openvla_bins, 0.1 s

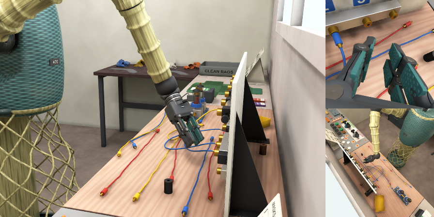R 106 106 1152, 41 84 -36, -81 16 -56, 26. Camera 527, 0 -96 -27

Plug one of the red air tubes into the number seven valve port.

123 130 125 128 142 133 60
